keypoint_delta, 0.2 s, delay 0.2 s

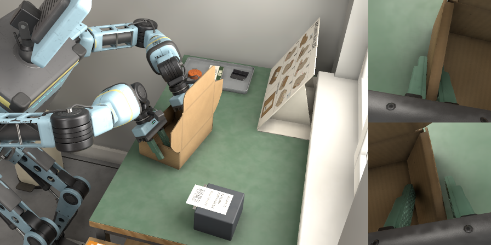R -46 1002 1121, 47 84 -27, -50 0 -87, 42. L 62 1021 1308, 45 85 -25, -50 1 -87, 9. Base. Camera 1046, 1 62 78, 100 -2 0

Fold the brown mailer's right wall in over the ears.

R496497491481501468518500531 L501511500502500503498500495 B500500500
